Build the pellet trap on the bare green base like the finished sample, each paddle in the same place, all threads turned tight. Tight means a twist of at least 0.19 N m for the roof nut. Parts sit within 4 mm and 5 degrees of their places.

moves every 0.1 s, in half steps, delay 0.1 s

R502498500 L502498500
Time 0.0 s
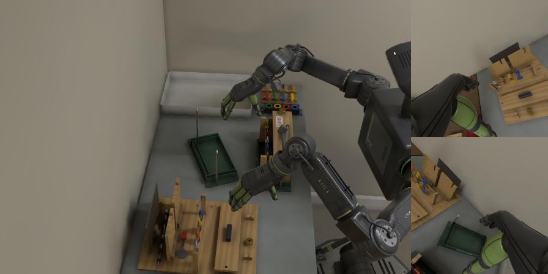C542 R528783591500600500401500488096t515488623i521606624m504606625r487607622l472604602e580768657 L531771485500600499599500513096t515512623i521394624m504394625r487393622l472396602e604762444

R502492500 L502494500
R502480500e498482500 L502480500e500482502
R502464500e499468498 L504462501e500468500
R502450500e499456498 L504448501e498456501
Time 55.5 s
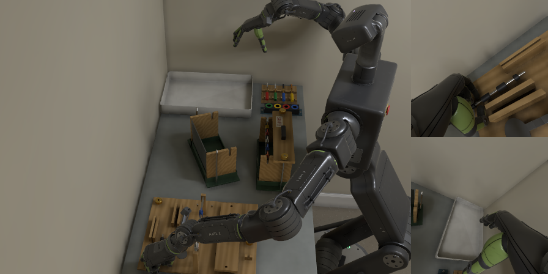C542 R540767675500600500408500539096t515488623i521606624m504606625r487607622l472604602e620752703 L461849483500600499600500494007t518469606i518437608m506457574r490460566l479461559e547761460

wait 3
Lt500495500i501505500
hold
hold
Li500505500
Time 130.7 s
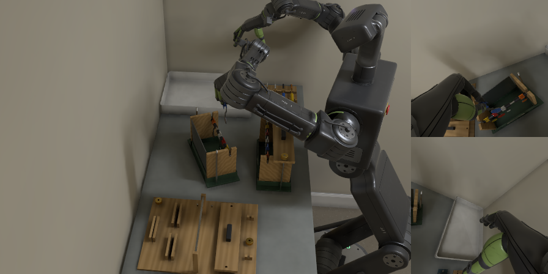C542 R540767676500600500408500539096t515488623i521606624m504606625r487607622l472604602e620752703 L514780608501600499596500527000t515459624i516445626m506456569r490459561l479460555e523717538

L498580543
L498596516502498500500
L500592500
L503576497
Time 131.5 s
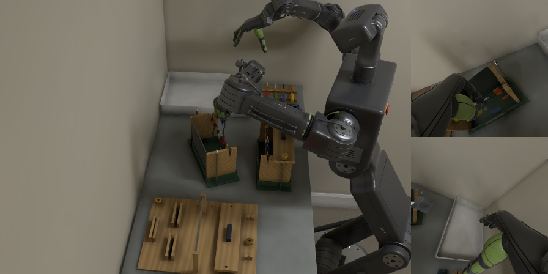C542 R540767675500600500408500539096t515488623i521606624m504606625r487607622l472604602e620752703 L514808616501600500595499530000t515459624i516445626m506456569r490459561l479460555e521734554

hold
hold
Lt502497499l500500499
hold
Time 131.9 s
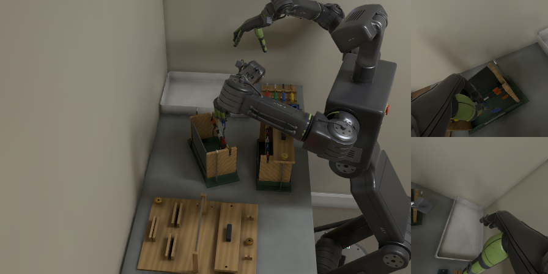C542 R540767675500600500408500539096t515488623i521606624m504606625r487607622l472604602e620752703 L514809616501600500595499530000t515459624i516445626m506456569r490459561l479460555e521734554

L499498496
hold
hold
hold
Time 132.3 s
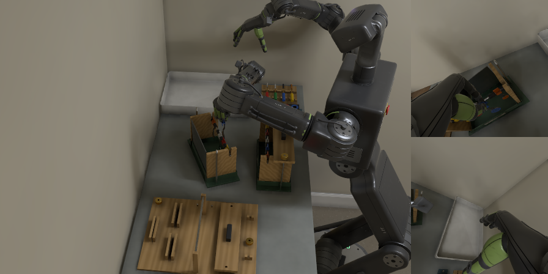C542 R540767675500600500408500539096t515488623i521606624m504606625r487607622l472604602e620752703 L513809616501600500595499530000t516460624i516445626m506456569r490459561l479460555e521734553

L489500495497494505500
L477504494492490508500
L473506491
L478506490497498503500
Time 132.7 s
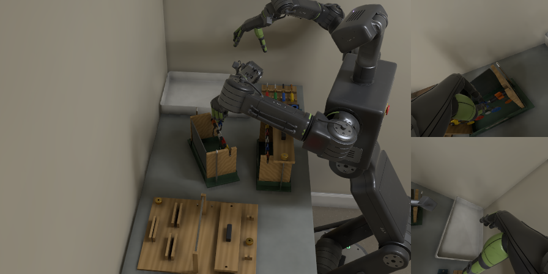C542 R540767675500600500408500539096t515488623i521606624m504606625r487607622l472604602e620752703 L510810615497600496594504534000t516460624i516445626m506456569r490459561l479460555e521735555

L487502493500498502500
Lt500496499
hold
hold
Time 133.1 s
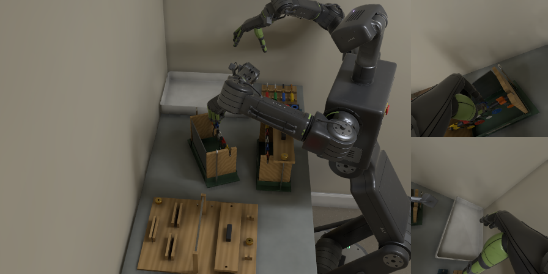C542 R540767675500600500408500539096t515488623i521606624m504606625r487607622l472604602e620752703 L507810614497600496594505535000t515460624i516445626m506456569r490459561l479460555e521736555

hold
hold
L500506498498502501500
L502512499
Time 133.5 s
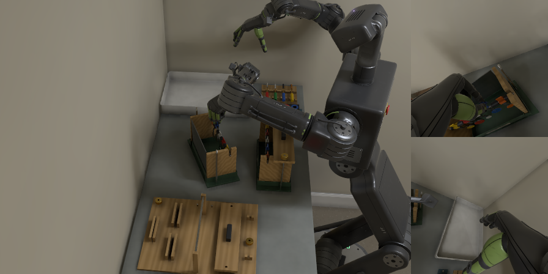C542 R540767675500600500408500539096t515488623i521606624m504606625r487607622l472604602e620752703 L508810615496600495594505534000t515459625i516445626m506456569r490459561l479460555e521736555

L502516499498502501500
L500514498
L501512496
L501508496
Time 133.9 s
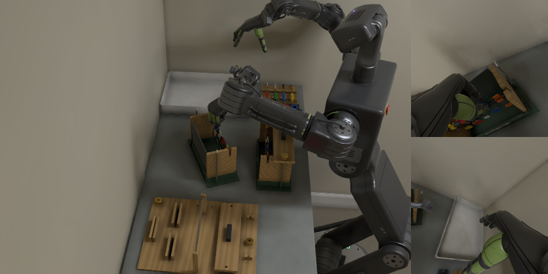C542 R540767675500600500408500539096t515488623i521606624m504606625r487607622l472604602e620752703 L508814615496600494594506533000t515459625i516445626m506456569r490459561l479460555e521738556

L501504496
hold
hold
Lt500498499i500502499
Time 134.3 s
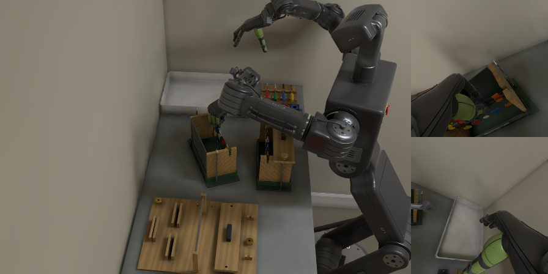C542 R540767675500600500408500539096t515488623i521606624m504606625r487607622l472604602e620752703 L508815615496600494594506533000t515459624i516445626m506456569r490459561l479460555e521739557

Lt500501500i500501500
Lt500502500i500498500
Lt500504500i499496500
Lt500508500i499492500m500500501r500500501l500500501
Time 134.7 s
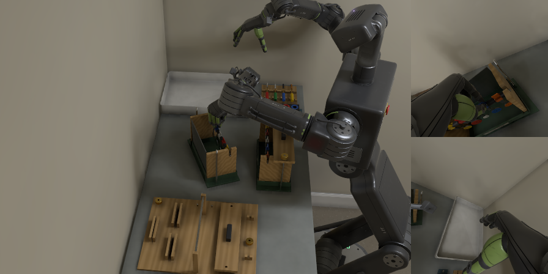C542 R540767675500600500408500539096t515488623i521606624m504606625r487607622l472604602e620752703 L508815615496600494594506533000t515461625i516445626m506456569r490459561l479460555e521739557

Lt500507500i499494500m500500502r500500502l500500502
Lt500504500m500500502r500501503
Li500499500m500500502r500501503l500500502
L502492499m500500502l500500502
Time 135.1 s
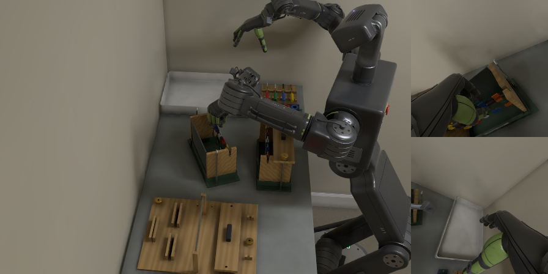C542 R540767675500600500408500539096t515488623i521606624m504606625r487607622l472604602e620752703 L508815615496600494594506533005t515468624i515439625m506456571r490460563l478460556e521739557

L502478499m500500502r500500502
L500470498m500500502
L501474496m500500502r500500502l501501502
L501484496
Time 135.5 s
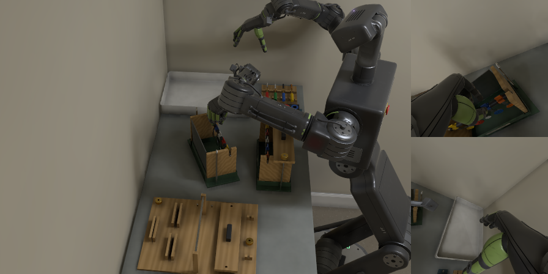C542 R540767675500600500408500539096t515488623i521606624m504606625r487607622l472604602e620752703 L508811615495600494594506533005t515468624i516438626m506456573r490460565l478460558e521737556

L501492496
L500496498
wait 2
Lt500501500i500498500m500500501
Lt500510502i500487503m499499512
